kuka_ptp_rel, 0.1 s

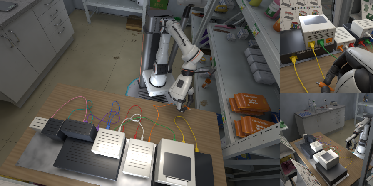R joints 5 -18 103 -34 69 54, 563 -52 130, 36 33 -87, 46 -88 -14, 0, tips 25 53 155, 27 77 157, 9 64 89, -14 61 80, -31 59 72. Torso joints 175. Base. Camera 854 -434 810, -54 18 -82, 24 97 5

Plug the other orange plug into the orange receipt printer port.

PTP_REL {A1 0.10, A2 1.51, A3 -2.08, A4 -2.33, A5 2.69, A6 2.91}
GRIP(0.5)
